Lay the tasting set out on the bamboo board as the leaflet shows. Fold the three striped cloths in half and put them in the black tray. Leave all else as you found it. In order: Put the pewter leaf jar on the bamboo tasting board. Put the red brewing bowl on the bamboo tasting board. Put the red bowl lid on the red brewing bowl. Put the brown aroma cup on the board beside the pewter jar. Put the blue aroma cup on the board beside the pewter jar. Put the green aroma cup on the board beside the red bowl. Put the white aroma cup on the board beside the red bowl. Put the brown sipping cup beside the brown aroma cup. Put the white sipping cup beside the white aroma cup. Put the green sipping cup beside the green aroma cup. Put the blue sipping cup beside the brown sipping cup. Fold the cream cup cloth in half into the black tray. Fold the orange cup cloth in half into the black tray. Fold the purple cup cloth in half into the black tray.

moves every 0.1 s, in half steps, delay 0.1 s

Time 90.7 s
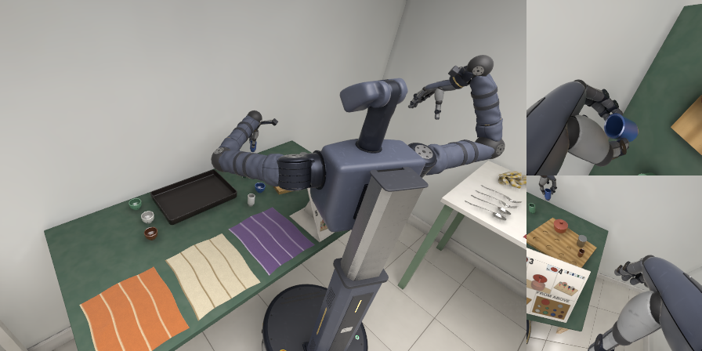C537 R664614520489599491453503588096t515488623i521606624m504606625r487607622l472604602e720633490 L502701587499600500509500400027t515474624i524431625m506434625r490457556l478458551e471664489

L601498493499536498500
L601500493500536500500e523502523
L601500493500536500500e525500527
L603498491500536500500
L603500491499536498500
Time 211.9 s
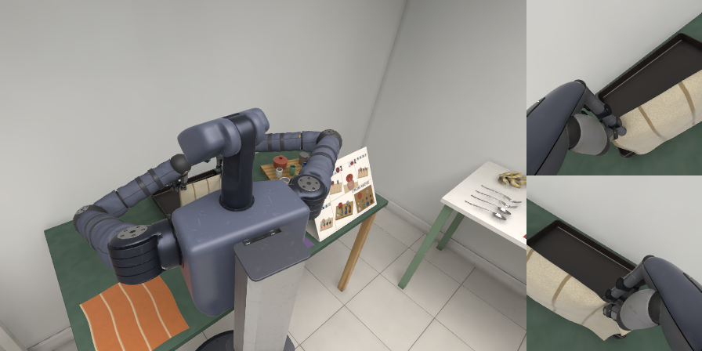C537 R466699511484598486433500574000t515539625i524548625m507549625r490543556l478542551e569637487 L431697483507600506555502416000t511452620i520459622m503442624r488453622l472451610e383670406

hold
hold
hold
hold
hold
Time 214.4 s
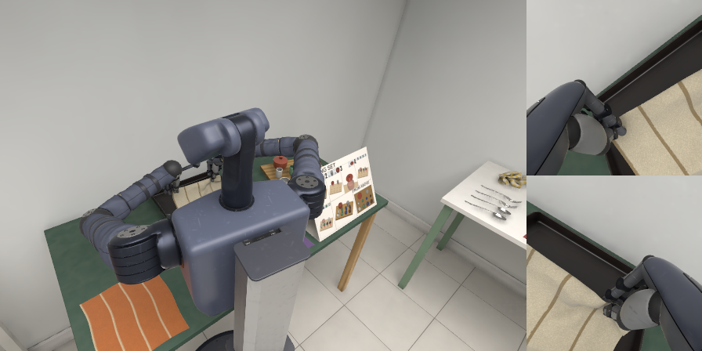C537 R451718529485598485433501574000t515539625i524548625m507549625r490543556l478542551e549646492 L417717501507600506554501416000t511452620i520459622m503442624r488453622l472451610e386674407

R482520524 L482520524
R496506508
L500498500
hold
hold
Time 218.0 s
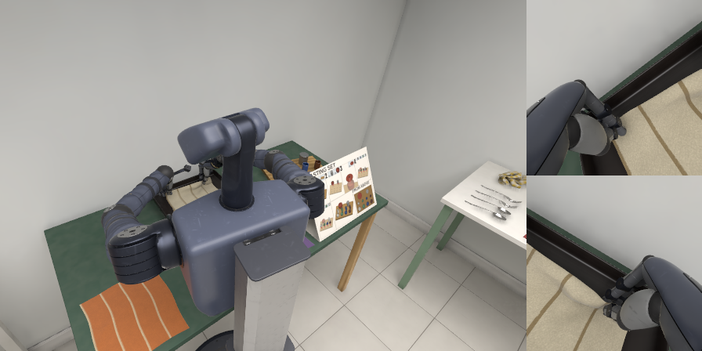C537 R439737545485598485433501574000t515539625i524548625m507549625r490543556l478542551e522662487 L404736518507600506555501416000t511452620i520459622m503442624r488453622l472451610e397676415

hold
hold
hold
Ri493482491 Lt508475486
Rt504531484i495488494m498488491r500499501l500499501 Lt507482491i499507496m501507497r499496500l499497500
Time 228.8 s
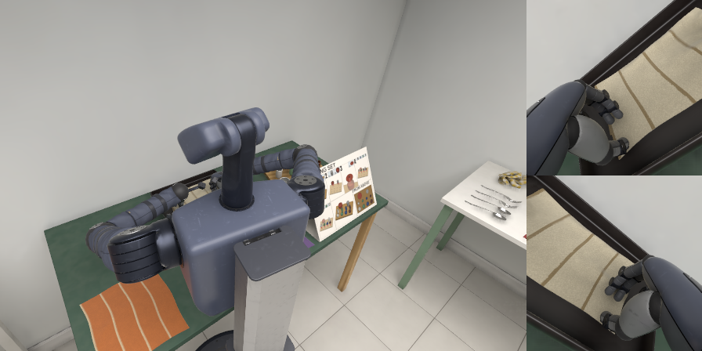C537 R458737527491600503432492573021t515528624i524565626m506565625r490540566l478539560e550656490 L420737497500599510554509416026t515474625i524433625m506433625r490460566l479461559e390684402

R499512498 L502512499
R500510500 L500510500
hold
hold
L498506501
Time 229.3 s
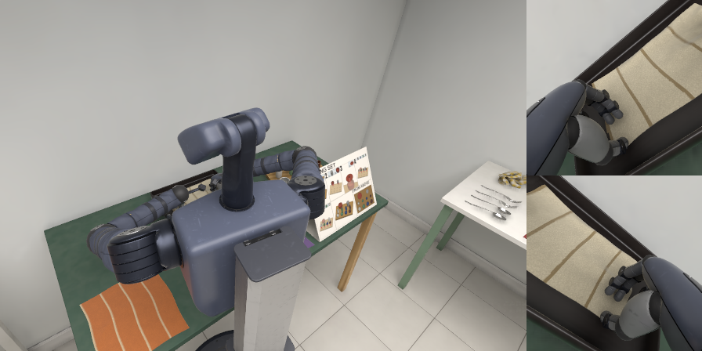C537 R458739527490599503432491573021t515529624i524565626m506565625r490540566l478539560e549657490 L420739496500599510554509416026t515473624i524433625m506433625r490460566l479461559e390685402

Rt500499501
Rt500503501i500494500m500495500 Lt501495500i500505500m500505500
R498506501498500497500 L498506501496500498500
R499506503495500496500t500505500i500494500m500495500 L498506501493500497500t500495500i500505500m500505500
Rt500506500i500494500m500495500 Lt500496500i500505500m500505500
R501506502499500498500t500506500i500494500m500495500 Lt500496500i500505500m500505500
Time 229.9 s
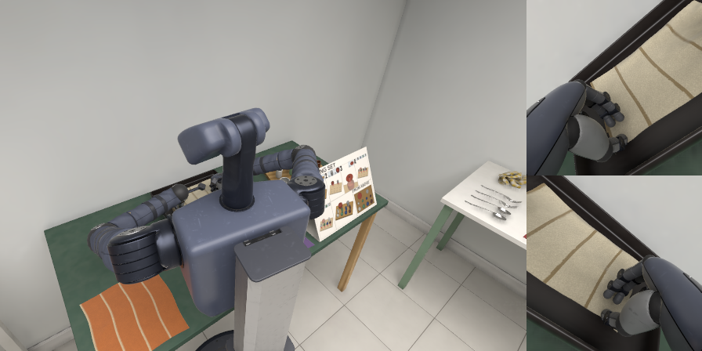C537 R458739527492600500432494573011t515533625i524559626m506560625r490540566l478539560e548656490 L420739496501600508554506416015t515468624i524438625m506438625r490460566l479461559e390685403

Rt500506500i500493500m500495500 Lt500495500i500505500m500505500
R500506500t500506500i499493500m500495500 Lt500495500i500506500m500506500
Rt500506500i499493499m500495500 Lt500494500i500506500m500506500
Rt500507499m500495500 Lt500493499i500506499m500507499
Rt500507499i500497499m500495500 L500504500499500498500t500494499i500506499m500506499
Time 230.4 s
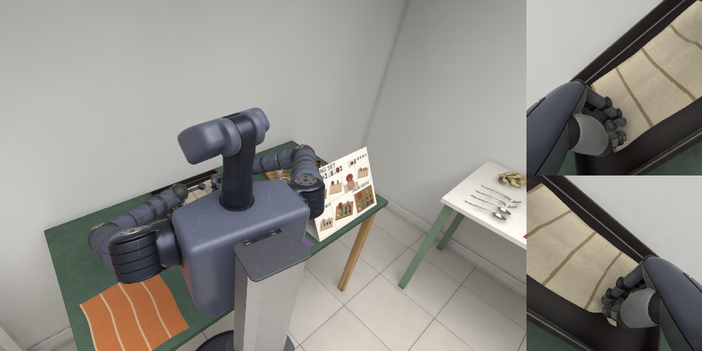C537 R458739527492600500432494573000t515539625i524549625m506553626r490540566l478539560e548656490 L420739496501600508554506416002t515463625i524447626m507445626r490460566l479461559e390684403

Rt500507499m500495500 Lt500494499i500505499m500506499
Rt502517493i497492497m500493496r500500499l501500499 L499504498t500495500i500504499m500505500
Rt503532485i494485493m499487492r500500497l501500497 Lt500495500m500504500
Rt505540477i493480490m498483488 Lt500494500
Rt505537478r500500497l501500497 Lt501490496i498504499m499505498r500499499
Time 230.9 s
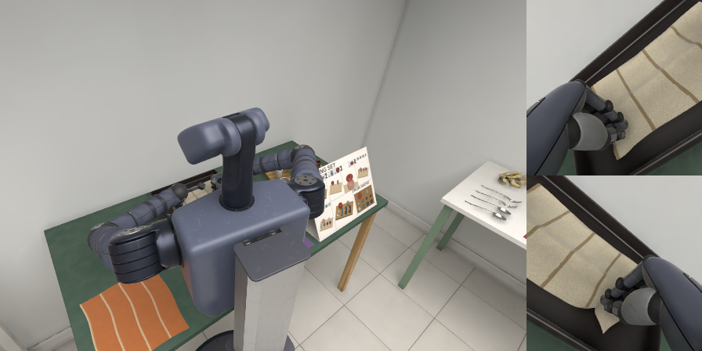C537 R458739527492600500432494573000t516547624i526547625m506548624r490540564l479539558e548656490 L420739496502600508554506416000t515459626i525451625m507451626r490460566l479461559e390684403

Rt504532481i492484492m499486491r500500497 Lt503474488i495512495m498513493r500500498l500500498
Rt505528482i493483491m499492495r500500497l500500498 Lt505460479i493519491m497519488r500500497
Rr500500497l500500498 Lt505459478i492520490m497520488r500500497l501500497
Rr500500497l500500498 Lm498518488r500500497
Rr500501497l500501498 Lr500500497l501499498
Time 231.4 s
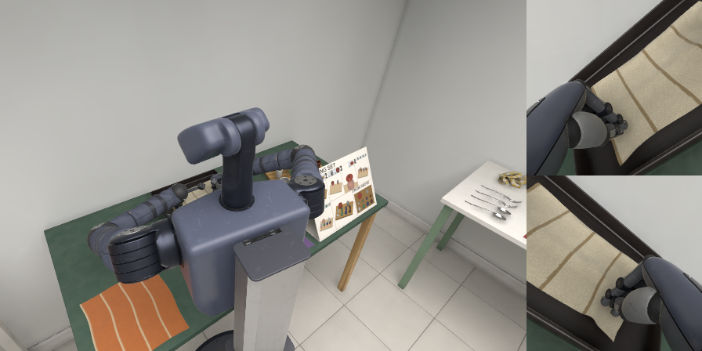C537 R458739527492600500432495573000t515553621i524547625m505540620r490540560l479539554e548656490 L420739496502600508554505416000t515453624i525452625m506454625r490460563l479461556e390684403

Ri493482491l500501498 L500504500r500500497l500499498
Lr500500497l500500498
Rr499501499l500501499 Lr500500497l500500498
Rl500501499 Ll500499498
Rr500501499l500501499 Lr499499498l500499498
Rr500502499
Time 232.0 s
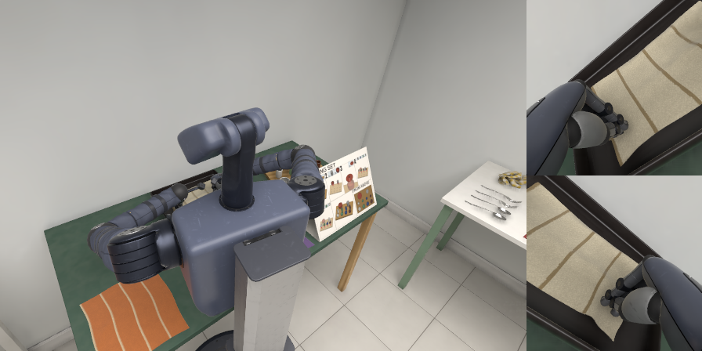C537 R458739527492600500432495573000t515553621i524547625m505540620r490541557l478541551e548656490 L420739496502600507554505416000t516453624i525453625m506454625r491460558l479460552e390684403

Lr500499499l500499499
Lr500498499
hold
hold
Lr500499499
hold
hold
hold
hold
hold
Ri493483491
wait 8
R496502505 L495504503e498494504
R492502510 L491504508e497492507
R489500517 L486504514
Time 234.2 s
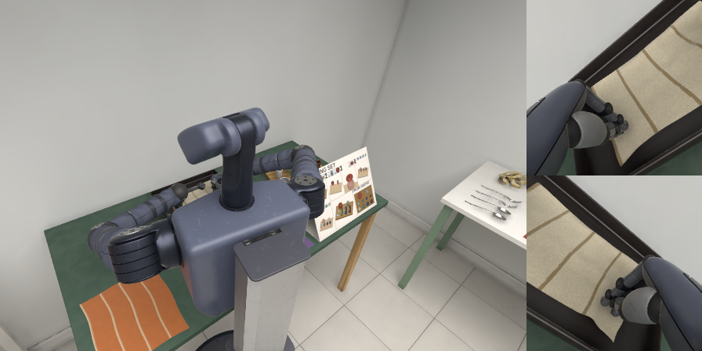C537 R458739527492600500432495573000t515554621i524546624m505540620r490543556l478542551e547656490 L420739497502600507554505416000t516453624i525453625m506454625r490457556l478458551e390684403

R486500519 L483502518
R485502520 L483502518
R485500517 L485504517
R487500513 L487504516
R491500511 L489502512
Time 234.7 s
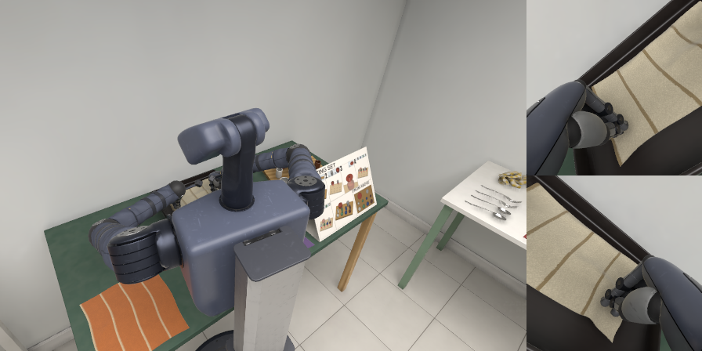C537 R455739532493600500432495573000t515554621i524546624m505540620r490543556l478542551e543656491 L416739501502600507554505416000t516453624i525453625m506454625r490457556l478458551e391682405

R496494508 L493496507
R498486501 L498488501
R504478492 L506478494
R510476486 L510474486
R509484489 L508482490
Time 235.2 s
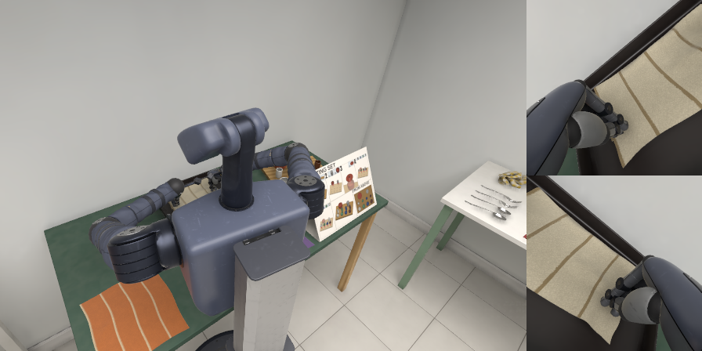C537 R454737533493600500432495573000t515554621i524546624m505540620r490543556l478542551e542654491 L415737502502600507554505416000t516453624i525453625m506454625r490457556l478458551e391682406

Rt499490503i500504501m501510506r500499502l501499502 L503494498
Ri501504501m500510506r500498505l501498504 L500500500t499504500i499497501m500496500r500501503l500501502
Rt499494500i500501500m500508505r500498506l501498505 Lr500502506l501502505
Rt498497500i500499500m499507505r500500502l500500501 Lr500502507l501502506
Rt498494500i501501500m499508505l500501500 Lt501493496i498504498m500502498
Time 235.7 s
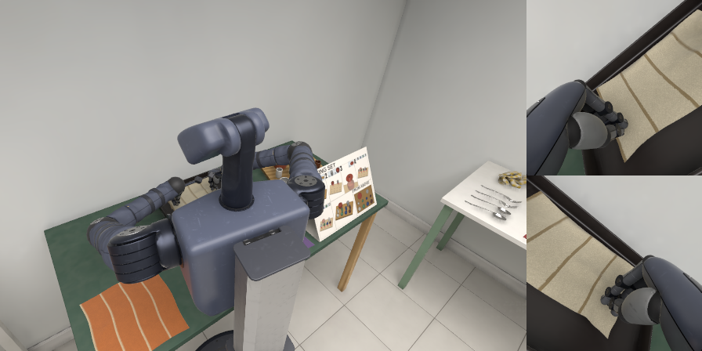C537 R455735532493600500432495573000t515552621i525549625m505541620r490541561l479540555e545653491 L416735501502600507554505416000t516456624i525449626m506451625r490459559l478460553e390681405

Rt497495501 Lt502485494i498508497m499506497r500500497l500499498
Rt497494501m499509506r500500501l500500501 Lt502485493r500500497l501500498
Rt497495501i501502501 Lt501491496i498505498m499503499r500500497l501499498
Rm498509506r500499500 Lt500501500i499500500m500498501r500499497l500499498
Rt496495501i502503501r500500499l501500500 Lt500501500r500499498l500500498
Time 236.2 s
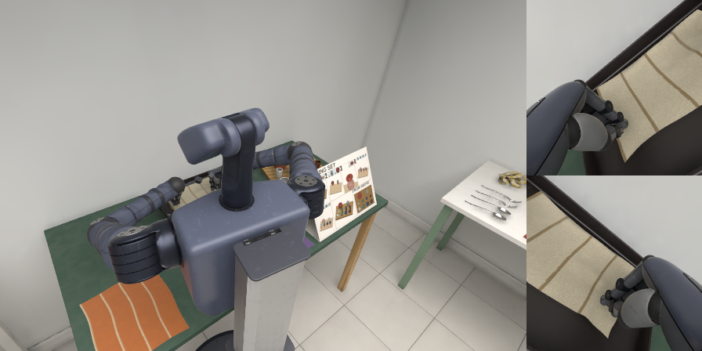C537 R455735531493600500432495573000t515550620i525548625m505539620r490541561l478540555e545653491 L416735501502600507554505416000t515454623i525450626m505452624r490460560l479460555e390681405

Rt496495501 Lt500499499l500500499
R506502494t496495500 L504502492r499500501l500500501
R513508484 L514506481r499500502
R515514480t495495501i502503501 L518510476t500499499
R513516484t495495501 L514516481l500500501
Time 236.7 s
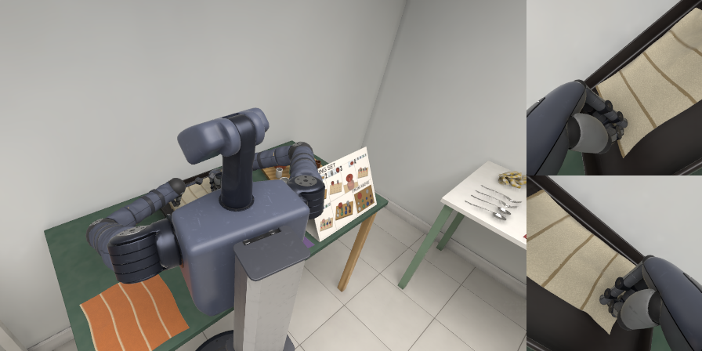C537 R456736530493600500432495573000t516550619i526549625m505539620r490541561l479540555e546654491 L418735499502600507554505416000t515455623i525449626m505451625r490459559l478459554e389682404

R508518490 L507518488r500500501
R502516496 L502516496e500500500
R498510501m498509506 L500512500
R500504500t497508497i497491497m498503503
R500504500t500521490i493484493m498496498r500500499l500500499 L501500502t500497500i499504498m500504500
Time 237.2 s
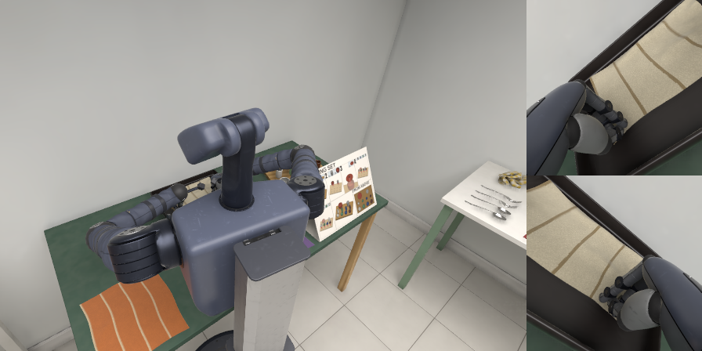C537 R458739528492600500432495573000t516550619i528551626m505540620r490541561l479540555e548656490 L419739496502600507554505416000t515456623i525449626m505451625r490459560l478459555e390684403

R496502505t502527485i492482492m498492494r500501498l500500498 L498500504t501482495i497512496m499510497
R493502512i495482491r500501497 L494500509t504468486i494518492m499516492
R488502515t505528485i499481491m498496498l500501498 L489500512t505462480i492520490m500517489r500499498l501500498
R487502516t505528484i497481491m499497498r500501498l500501498 L489500512r500499497l501499498
R487502516r499501498 L489500512t505472483m498509493l500499498
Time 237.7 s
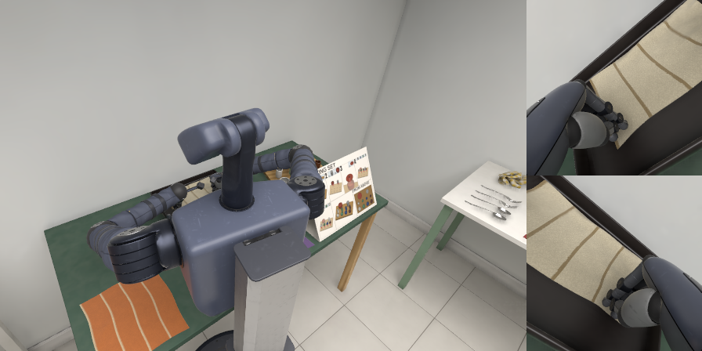C537 R456739530492600500432495573000t514552620i522548625m505538619r490542558l478541553e545656490 L418739498502600507554505416000t515445621i524452625m505461621r490459560l478459554e390683403

R487502516l500501499e478492503 L490500514t505471483i493519490r500499498l500499498
R487502516t504527484 L490500514m499509494r500499498
R490502514m499494496 L494500509t505471482
Rt505527484i494481490 L498500504
hold
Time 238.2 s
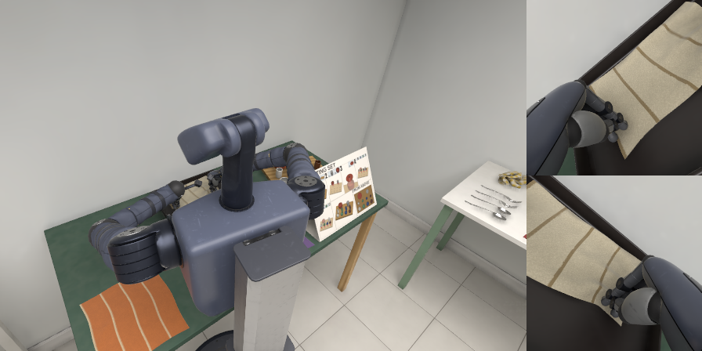C537 R453739534492600500432495573000t515554620i523548625m505539619r489543556l478542551e540655491 L416739501502600507554505416000t515445622i524452625m505461621r490457556l478458551e391683405

R500502500
hold
hold
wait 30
L501492497
L503484493
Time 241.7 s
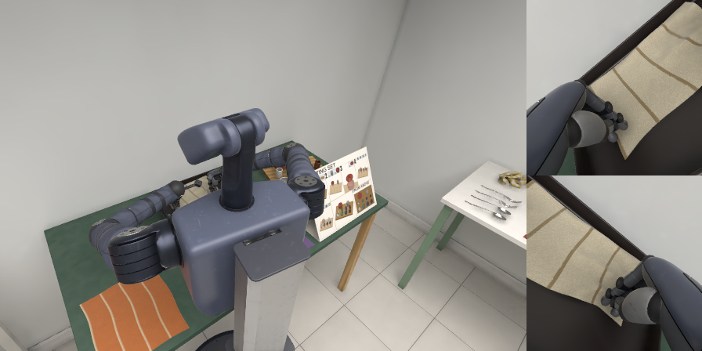C537 R453739534492600500432495573000t515555620i524548625m505540620r489543556l478542551e540655491 L416739501502600507554505416000t515445621i524452625m505461621r490457556l478458551e391683405

L507488488
L511496483
L511500481
L508502480t500512503i499498501m501489505r500501502l501501502
L507508486t499512504i500497500m501488504r500502505l501502504
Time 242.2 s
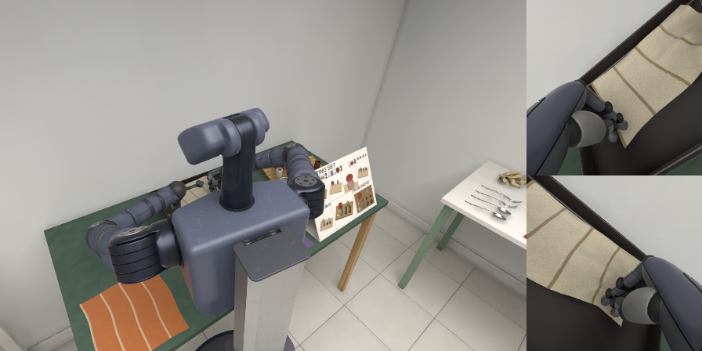C537 R453739534492600500432495573000t515555620i524548625m505540620r489543556l478542551e540655491 L418737497502600507554505416000t515445622i524452625m505461621r490457556l478458551e389683403

L504512492i500499499r500502507l501502506
L503510498t498509502i500500499m500489504r500501506
L500508500t498510502i501500499l500501503
L500506500t498511502m499490505r500500502l500500502
L500504500t498509502m499491505l500500501
